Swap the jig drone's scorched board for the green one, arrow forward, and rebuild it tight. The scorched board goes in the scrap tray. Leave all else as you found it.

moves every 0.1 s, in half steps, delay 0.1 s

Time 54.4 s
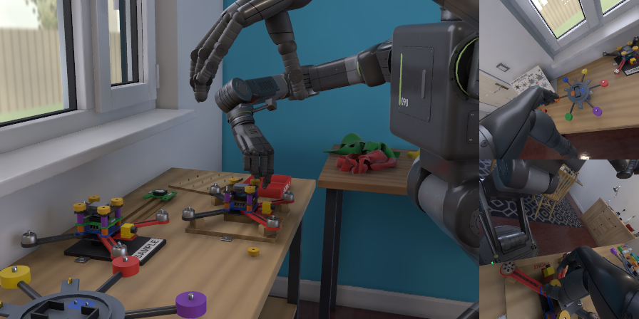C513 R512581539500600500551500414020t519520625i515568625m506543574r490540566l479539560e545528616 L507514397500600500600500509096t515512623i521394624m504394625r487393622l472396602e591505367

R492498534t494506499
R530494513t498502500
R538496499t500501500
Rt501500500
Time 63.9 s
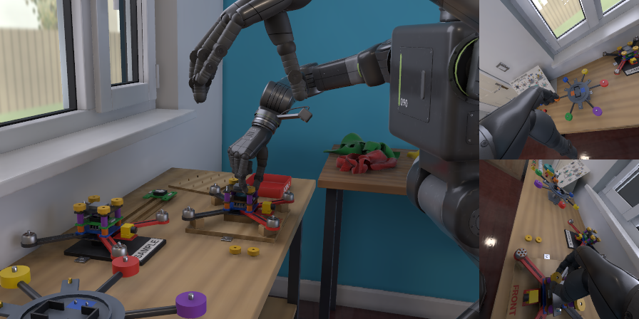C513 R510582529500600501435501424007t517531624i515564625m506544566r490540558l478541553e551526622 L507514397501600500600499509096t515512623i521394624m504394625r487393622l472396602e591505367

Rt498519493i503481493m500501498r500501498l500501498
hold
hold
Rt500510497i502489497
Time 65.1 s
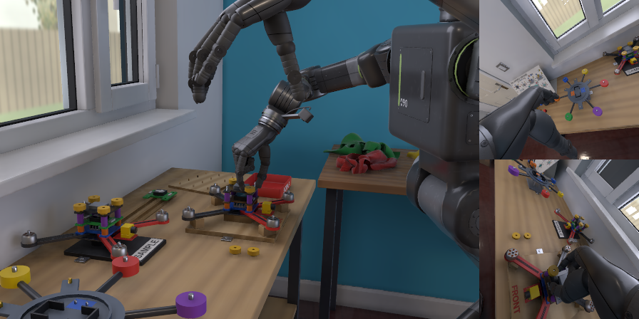C513 R512581532499600500413499450016t516529624i513576626m506545564r490541557l478542552e551532620 L507514397501600500600499509096t515512623i521394624m504394625r487393622l472396602e591505367

R471500445i502487498
R439498502t500498500i501496500m500499503r500499502l500500501
R445498554t499497500i500501500m500497504r500498503l501498504
R490498575m500498505r500499506
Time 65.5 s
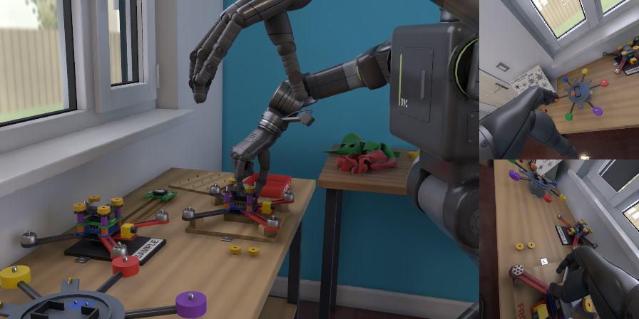C513 R509582523500600500414500449011t516528624i515565625m507544565r490541557l478542552e545535614 L507514396501600500600499509096t515512623i521394624m504394625r487393622l472396602e591505367

R533498562t489499500l500499502
R556498505t488505499m500500502l500500502
R556500448t496502500m500500502r500500502e471522468
R515500425t499501500i501497500m500500502r500500502
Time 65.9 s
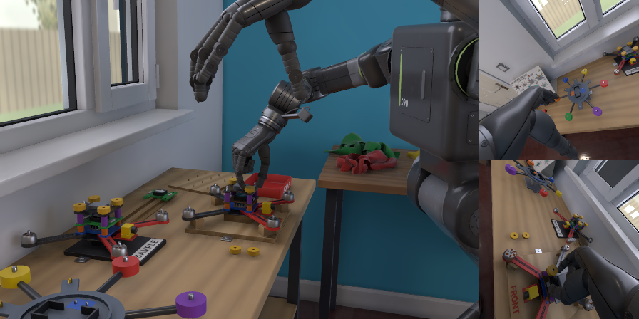C513 R511581533499600500413500450016t516525624i514571625m507542569r490540563l478540556e554531622 L507513397500600500600500509096t515512623i521394624m504394625r487393622l472396602e591505367

R472500442i502489499m500501503l500500501
R439498502l500500501
R446498556i500499500r500500501l500500501
R491498574m500501502l501499502
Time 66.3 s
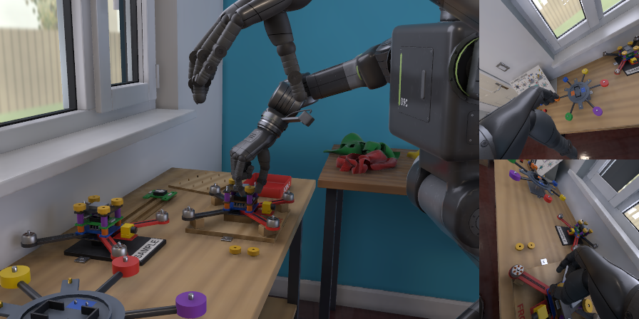C513 R507582524501600500414501449015t520525625i515567625m507543573r490540565l478540558e547533616 L507514396501600501600499509096t515512623i521394624m504394625r487393622l472396602e591505367

R531498563
R558498504t489507499
R556500448t498502500
R515500425e444526446
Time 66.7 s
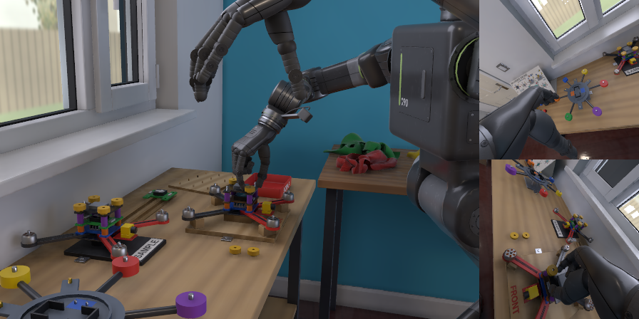C513 R511581533499600500413500450017t515526624i514571626m507544574r490540566l479539559e554531622 L507513397500600500600500509096t515512623i521394624m504394625r487393622l472396602e591505367

R471500445t501499500i502489499
R438496505
R446498556i500499500
R491498574i500501500
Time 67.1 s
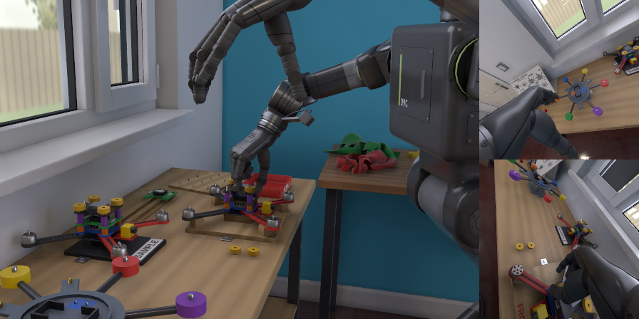C513 R507582525501600500414501449016t520524625i515567625m507544574r490540566l479539559e547533616 L507514396501600501600499509096t515512623i521394624m504394625r487393622l472396602e591505367

R532500560
R558500502t491507499
R556500448t498502500
R515498425t500501500
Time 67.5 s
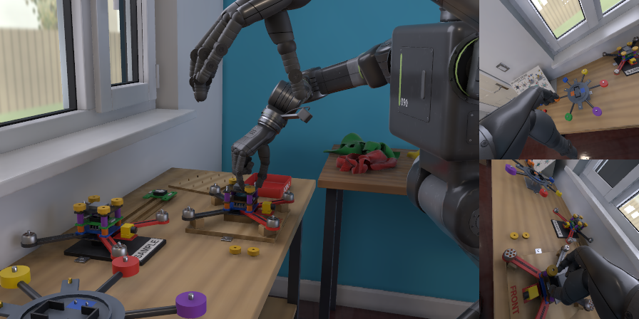C513 R512581532499600500413499450019t514525624i513576626m507544574r490540566l479539559e551533620 L507513397500600500600500509096t515512623i521394624m504394625r487393622l472396602e591505367

R471500445i502489499e452514451
R440498504t501500500i500496500e487486493
R445498554i500499500e523470533
R491498574
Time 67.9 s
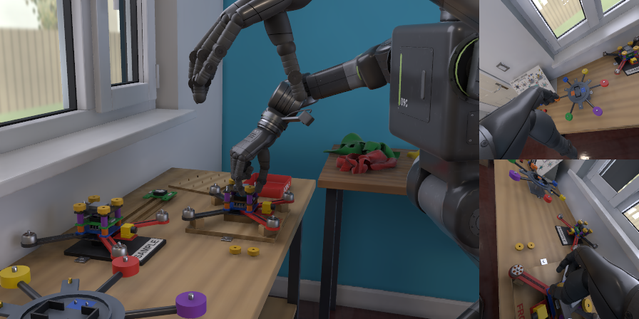C513 R507582524501600500414501449016t520525625i515567626m507544574r490540566l479539559e547533616 L507514396501600501600499509096t515512623i521394624m504394625r487393622l472396602e591505367

R531500563
R558500504t489508499
R556500448t498502499
R515498425
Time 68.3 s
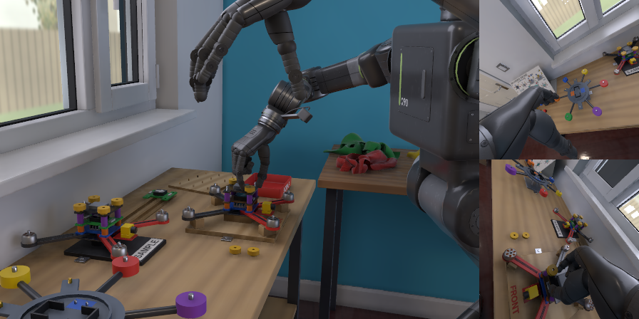C513 R512581532499600500413499450018t514526625i514575626m507544574r490540566l479539559e551533620 L507513397500600500600500509096t515512623i521394624m504394625r487393622l472396602e591505367

R472500442i502489499
R439496502i500497499
R445498554
R491498574i500501500
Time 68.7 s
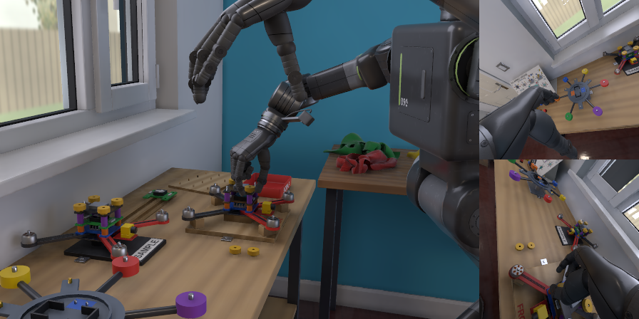C513 R507582524501600500414501449016t520525624i515567625m507544574r490540566l479539559e548534616 L507514396501600501600499509096t515512623i521394624m504394625r487393622l472396602e591505367

R533500562e549474550
R559500503t491507499
R559498450t498502500
R544498443t501500501
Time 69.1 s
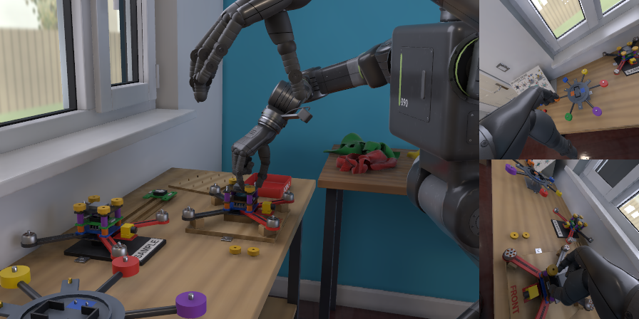C513 R512581532499600500413499450019t514526624i513576626m507544574r490540566l479539559e551533620 L507514397501600500600499509096t515512623i521394624m504394625r487393622l472396602e591505367

R526500469t501500500i502488499
R507498496500500500500t501500500i500495500
Ri500499500
hold
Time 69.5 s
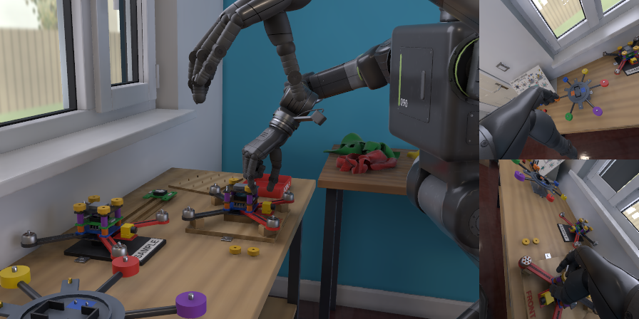C513 R517581526500600500414500449015t515526624i515567626m507544574r490540566l479539559e549535617 L507514396500600501600499509096t515512623i521394624m504394625r487393622l472396602e591505367

hold
R471498482
R444498474
R431498507
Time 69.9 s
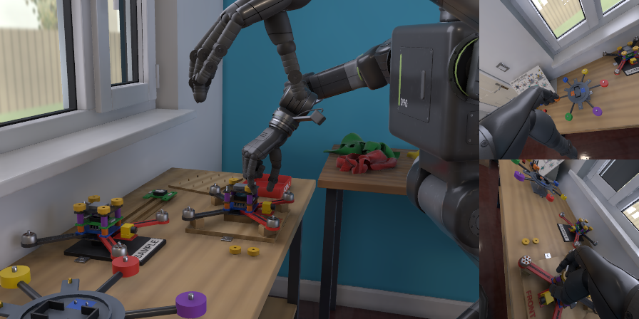C513 R514581524500600500414500449015t515526624i515568625m507544574r490540566l479539559e546536614 L507514397500600500600500509096t515512623i521394624m504394625r487393622l472396602e591505367

R444500555
R490498572
R533500562
R559500506t488508499e516498512
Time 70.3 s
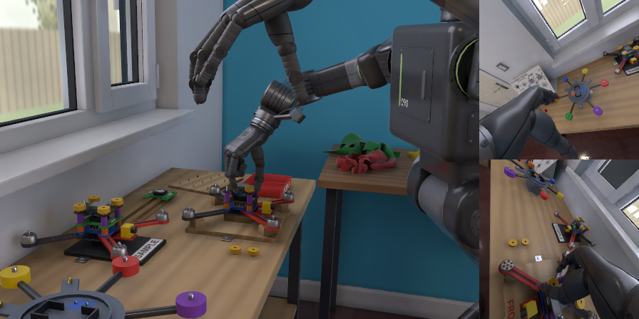C513 R506581530501600500414501449022t524519625i515568625m507544574r490540566l479539559e550533619 L508514396500600501600499509096t515512623i521394624m504394625r487393622l472396602e591505367

R557500450t497502500e472520470
R515498425t500501500
R472500442t502500500i502489499
R440498504i500497500
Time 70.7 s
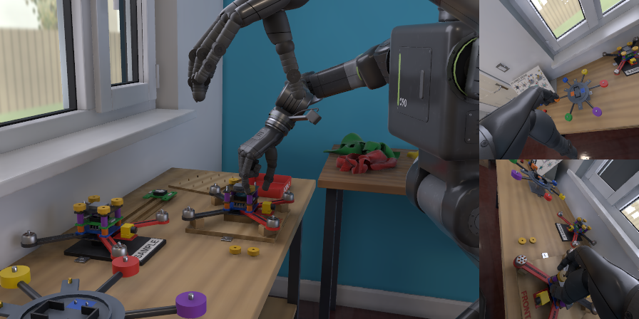C513 R513582524500600500414500449016t514526625i515569626m507544574r490540566l479539559e546535614 L507514397501600500600499509096t515512623i521394624m504394625r487393622l472396602e591505367

R446498556
R491498574
R531498563t489502500
R558500504t488507499
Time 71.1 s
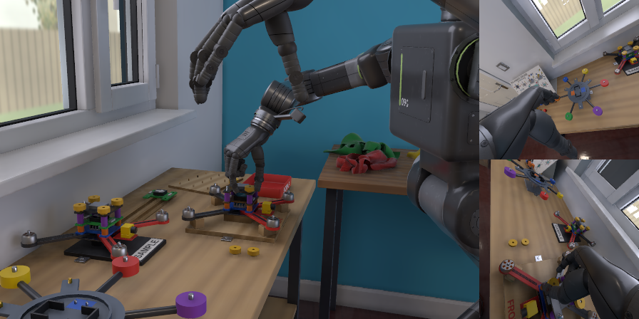C513 R507581530501600500414501449021t524520625i515568626m507544574r490540566l479539559e550532619 L508514396500600501600499509096t515512623i521394624m504394625r487393622l472396602e591505367

R556500448t497502500
R515500425t501500500i501497499e446528445
R470500443i502489498e450512452
R439496502i501497499
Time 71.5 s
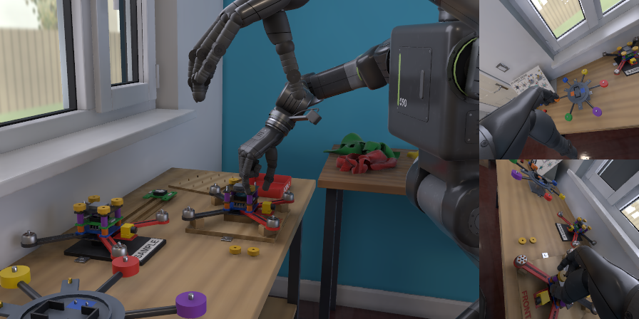C513 R514582526500600500414500449016t514526625i515571626m507544574r490540566l479539559e549535617 L507514397501600500600499509096t515512623i521394624m504394625r487393622l472396602e591505367

R446498556
R491498574
R533500562
R558498504t488507498
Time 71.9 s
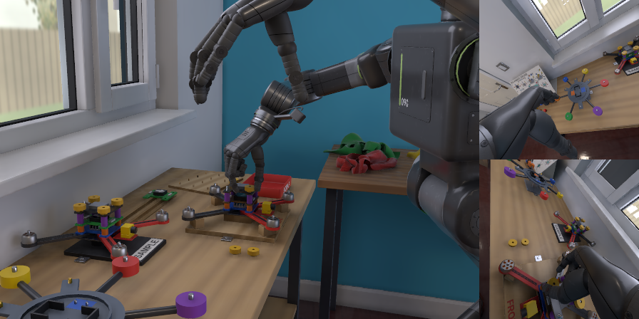C513 R507581532500600500414500450018t519522625i516568625m507544574r490540566l479539559e553531621 L508514396500600500600500509096t515512623i521394624m504394625r487393622l472396602e591505367

R556500448t497502499i499500500
R515498425
R473500444t501500500i502489499
R440496504i501497500e485486494
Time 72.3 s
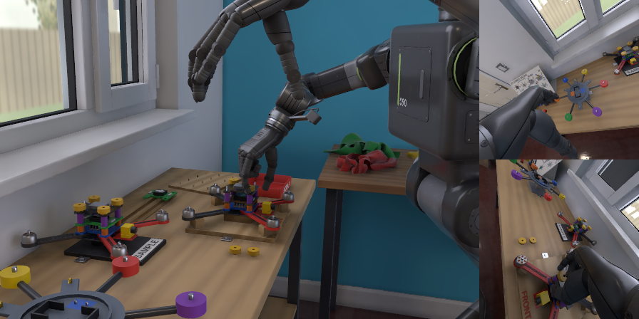C513 R513582524500600500414500449015t514526624i515569625m507544574r490540566l479539559e546536614 L507514397501600500600499509096t515512623i521394624m504394625r487393622l472396602e591505367

R445498554
R490498572
R531498563
R557500507t489507499
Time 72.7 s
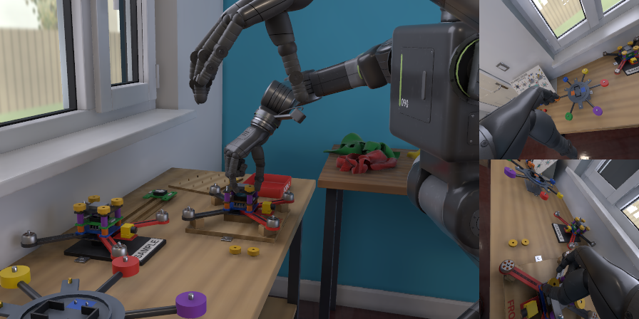C513 R507581532500600500414500450018t519522625i515568625m507544574r490540566l479539559e553531621 L508514396500600501600500509096t515512623i521394624m504394625r487393622l472396602e591505367

R554500449t498502500
R515500425
R472500442i502489499
R440498504t501500500i500497499
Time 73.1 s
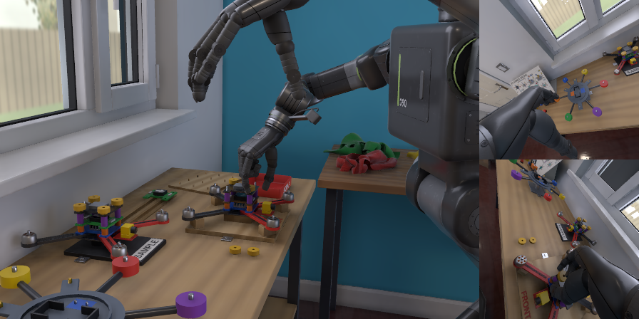C513 R513582524500600500414500449015t514526624i515569626m507544574r490540566l479539559e546536614 L507514397501600500600499509096t515512623i521394624m504394625r487393622l472396602e591505367

R446498556e523468533
R491498574
R531498563i500501501
R556500505t488507499
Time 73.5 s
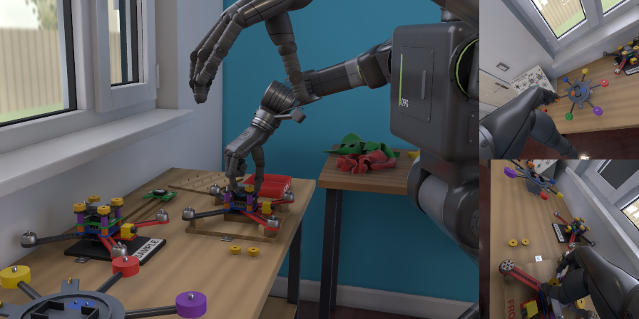C513 R507581530501600500414500449021t524520625i515567625m507544574r490540566l479539559e550532619 L508514396500600501600500509096t515512623i521394624m504394625r487393622l472396602e591505367

R554500449t497502499
R516500427t500501500i501497499
R471500445t502499500i502490498
R439496502i500497499
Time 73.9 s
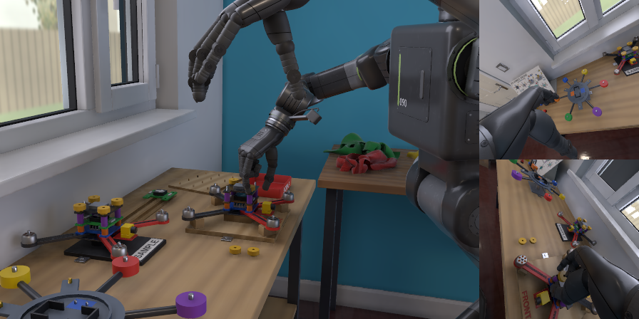C513 R513582524500600500414500449015t514526624i515569625m507544574r490540566l479539559e546536614 L507514397501600500600499509096t515512623i521394624m504394625r487393622l472396602e591505367

R445498554
R491498574
R533500562t490503500i500500501e551474549
R559498503t492508499e515498510
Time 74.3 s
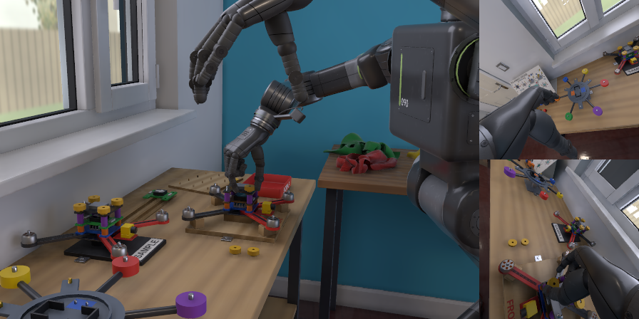C513 R506581530500600500414500450021t521519625i515568625m507544574r490540566l479539559e551533619 L508514396500600501600499509096t515512623i521394624m504394625r487393622l472396602e591505367

R560500452t498502500e474522471
R544500443
Rt501499500i502489498
Ri500497499
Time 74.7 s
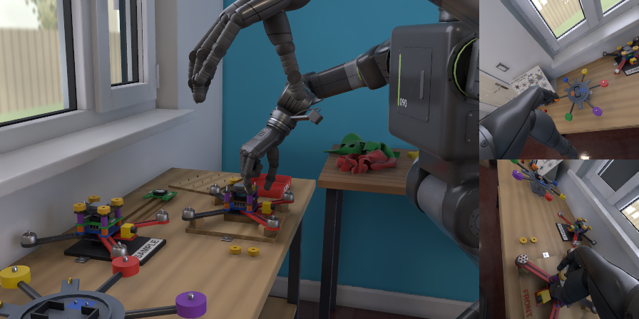C513 R516581526500600500414500449016t514526624i515570626m507544574r490540566l479539559e550535618 L507514397501600500600499509096t515512623i521394624m504394625r487393622l472396602e591505367

hold
Ri499501500
Ri500501500
R496498498
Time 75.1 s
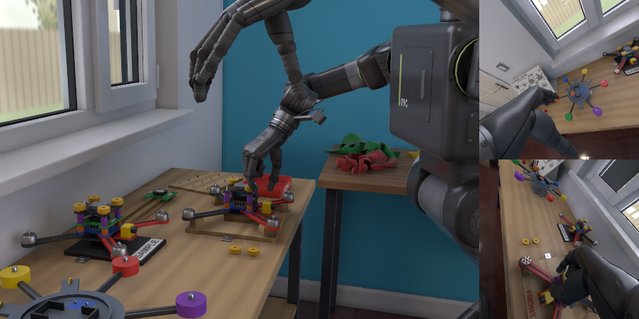C513 R517581526500600500414500449015t515525624i515567625m507544574r490540566l479539559e549535617 L507514397500600500600499509096t515512623i521394624m504394625r487393622l472396602e591505367

R472498484
R445498476
R433500508
R443500553
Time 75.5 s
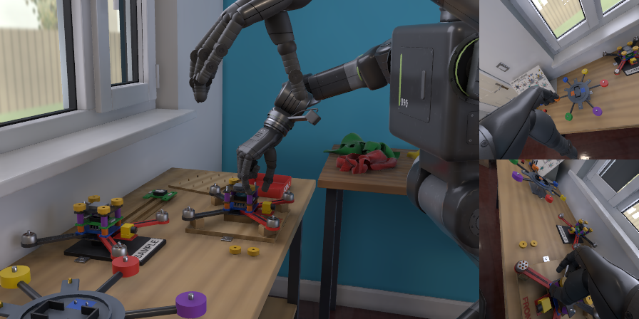C513 R512581523500600500414500449016t515525624i515568625m507544574r490540566l479539559e546536614 L507514397500600500600500509096t515512623i521394624m504394625r487393622l472396602e591505367

R492498571
R529498564t490504500
R533498514t492508499
R512496473t498502500
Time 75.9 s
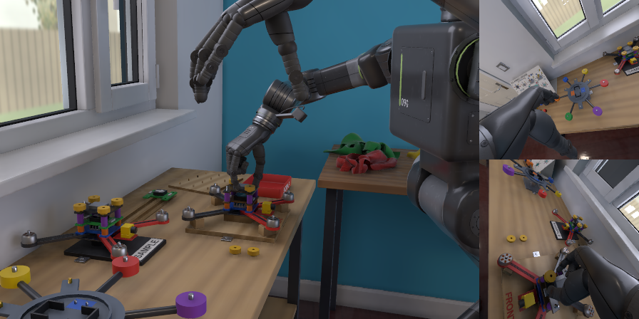C513 R510581534500600500414500449016t515525625i515568625m507544574r490540566l479539559e554532622 L507514397500600500600500509096t515512623i521394624m504394625r487393622l472396602e591505367

R497496463t500501500
Rt502500500
Rt501500500
hold
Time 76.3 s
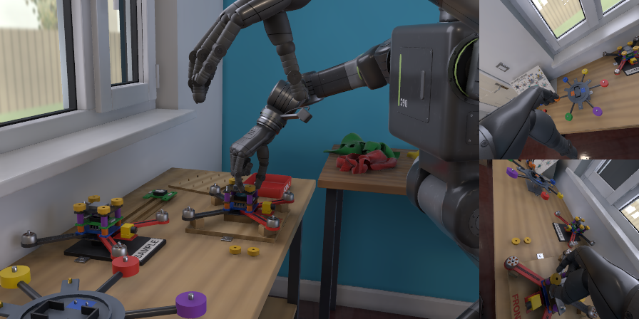C513 R510581528500600500414500449015t515526624i515569625m507544574r490540566l479539559e550534618 L507514396501600500600499509096t515512623i521394624m504394625r487393622l472396602e591505367

hold
hold
Rt500503500i500498500
Rt500505500i500496500
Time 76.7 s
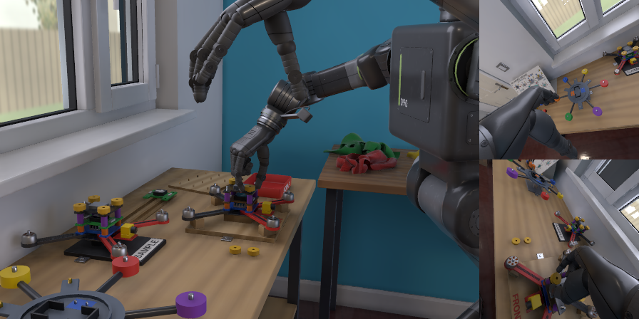C513 R510581529500600500414500449014t515527624i515568625m507544574r490540566l479539559e550534618 L507514397501600500600499509096t515512623i521394624m504394625r487393622l472396602e591505367

Rt500505500i500496500
Rt500500499i500496500
Rt500499500i500496500
Rt500507499i500495499
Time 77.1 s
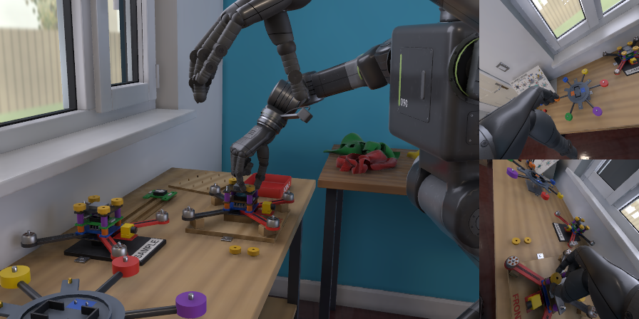C513 R510581529500600500414500449011t515528624i515564626m507544574r490540566l479539559e550534618 L507514397501600500600499509096t515512623i521394624m504394625r487393622l472396602e591505367

Rt501514497i501491497m500500497r500500497l500500498
Rt502519494i502487495
R501498502500498500500t502517495m500500497r500500497l501500497
R499498503500484500500t502517495i503486496m500500497r500500497
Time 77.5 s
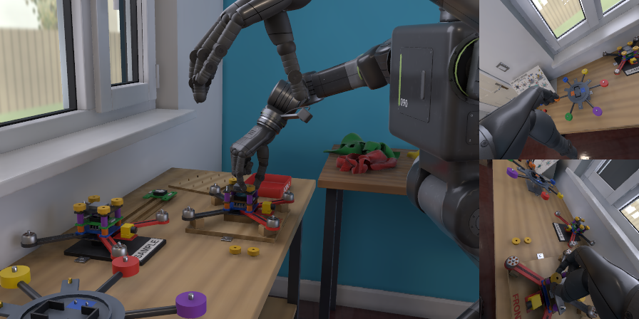C513 R510581529500600500414500449008t515531624i515564625m507544571r490540563l479539557e550534619 L507514397501600500600499509096t515512623i521394624m504394625r487393622l472396602e591505367

R498496501500468500500m500500497r500500497l501501498e508478514
R498494501500460500500m500500497r500500497l500500498
R498494501498458501500
R500494500498458501500m500500497r500500497l500500498
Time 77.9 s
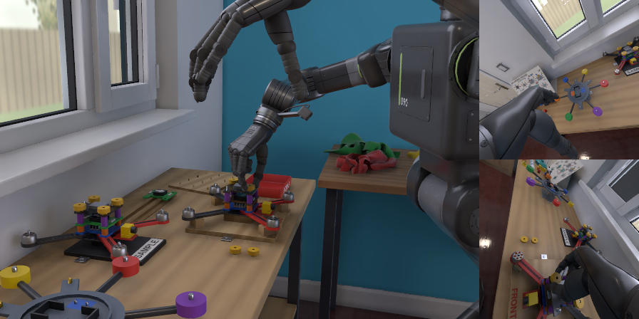C513 R510580529500600500429500430008t515531624i517563625m507544568r491540560l479539554e552530621 L507514397500600500600499509096t515512623i521394624m504394625r487393622l472396602e591505367

R501494502500458500500
R500494500500458500500i501485495m500500497r499501498l500501498
R500492500500460500500
R500482500500472500500t503516495m500501498r500501499l500501499
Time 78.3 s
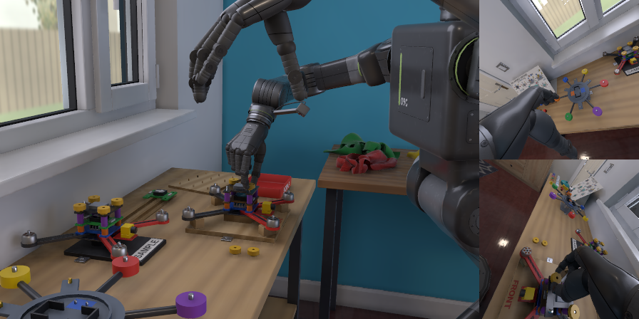C513 R510579529500600500452500412008t515531624i516563625m507544564r490540557l479540552e552527622 L507514397501600500600499509096t515512623i521394624m504394625r487393622l472396602e591505367

R498470497
R491472480500494500500r500502499l500501499
R481480458500494500500
R469498428499492498500e437510441
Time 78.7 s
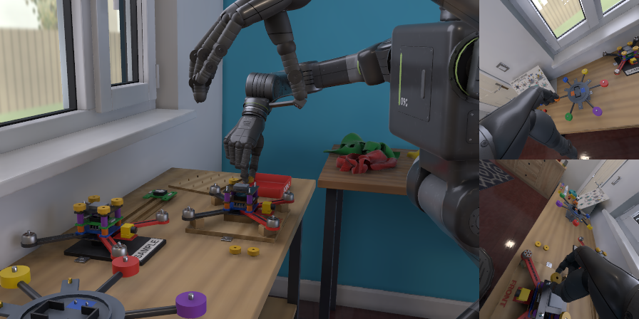C513 R508575526500600500458500409008t515531624i516564625m507545563r490542556l478541551e550526621 L507514397500600500600499509096t515512623i521394624m504394625r487393622l472396602e591505367

R458514409500490500500
R453530396500488500500
R453542396500486500500
R459558408498486501500
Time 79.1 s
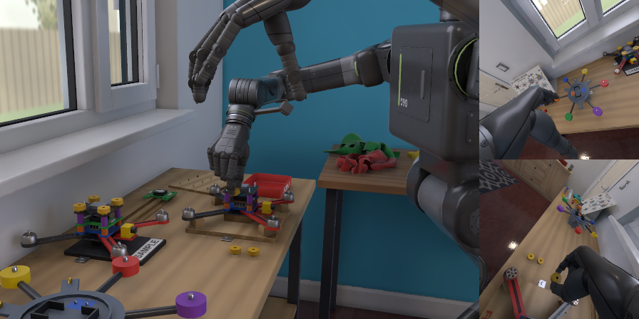C513 R500579508501600500465501406008t515531624i516564625m507545563r490542556l478542551e536529606 L507514397501600500600499509096t515512623i521394624m504394625r487393622l472396602e591505367

R468572426499488503500
R479580455499490503500
R489578476498490501500
R496564493
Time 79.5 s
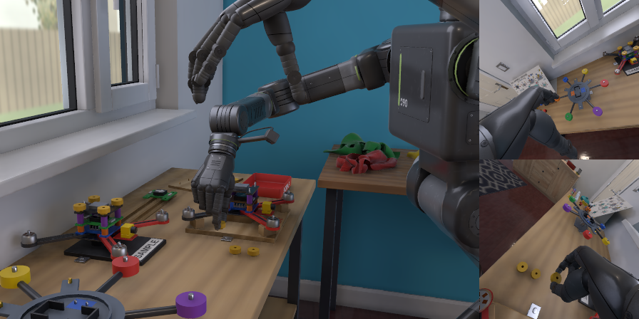C513 R494593494501600500473501404008t515531624i516564625m507545563r490542556l478542551e529537590 L507514396501600500600499509096t515512623i521394624m504394625r487393622l472396602e591505367

R502550499e504518491
R501532502
R502520503
R501508502
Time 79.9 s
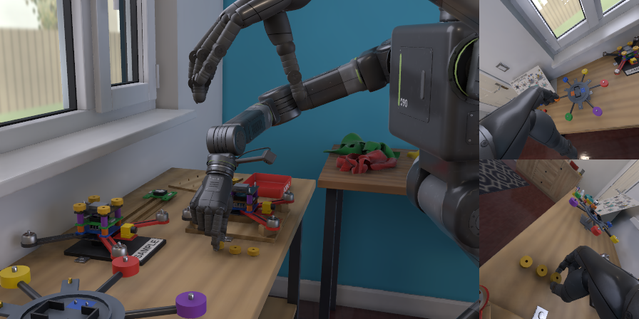C513 R493602494500600500474500403008t515531624i516564625m507545563r490542556l478542551e530542587 L507514397501600500600499509096t515512623i521394624m504394625r487393622l472396602e591505367

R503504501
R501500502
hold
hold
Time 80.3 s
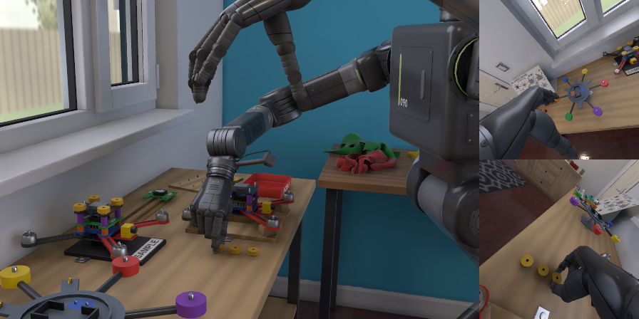C513 R493603493500600500474500403008t515531624i516564625m507545563r490542556l478542551e530542587 L507514397501600500600499509096t515512623i521394624m504394625r487393622l472396602e591505367

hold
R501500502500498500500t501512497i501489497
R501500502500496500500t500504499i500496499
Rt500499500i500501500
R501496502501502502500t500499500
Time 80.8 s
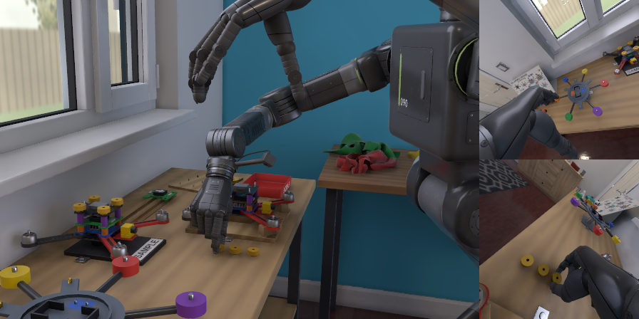C513 R493604493500600500476500403010t515530624i515565625m507545563r490542556l478542551e530542587 L507514397501600500600499509096t515512623i521394624m504394625r487393622l472396602e591505367

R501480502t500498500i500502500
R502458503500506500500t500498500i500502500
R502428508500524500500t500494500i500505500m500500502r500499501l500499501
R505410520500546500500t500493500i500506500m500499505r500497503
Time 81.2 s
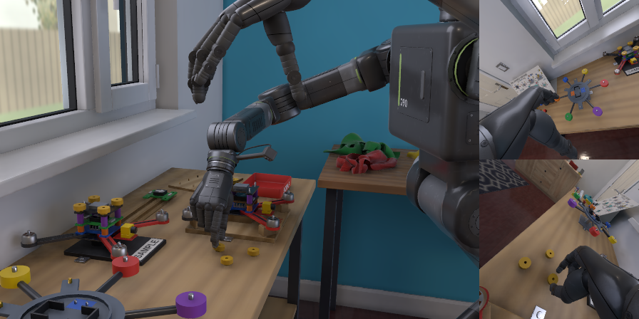C513 R494597494500600500469500405015t515526625i515568625m507545564r490542556l478541551e530539588 L507514396501600500600499509096t515512623i521394624m504394625r487393622l472396602e591505367

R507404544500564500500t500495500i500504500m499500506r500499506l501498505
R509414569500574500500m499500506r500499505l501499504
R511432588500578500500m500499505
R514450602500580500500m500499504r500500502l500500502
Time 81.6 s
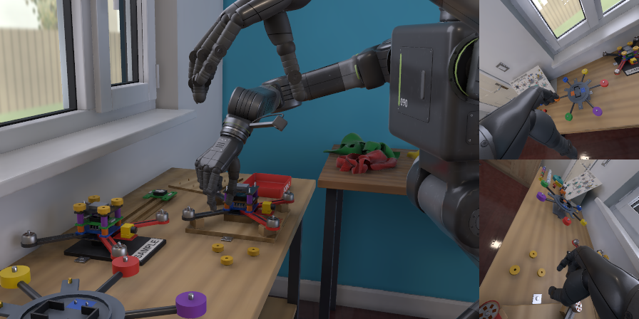C513 R495580506500600500429500429022t515521625i515572625m506544571r490540562l479540556e533534599 L507514397501600500600499509096t515512623i521394624m504394625r487393622l472396602e591505367

R516466610500580500500m500500502r500500502
R514476614500580500500m500500502r500500502l500500502e539488556
R514486614499578498500m500500501r500500502l500500502e538490547
R516496613501576497500r500500502e536492544
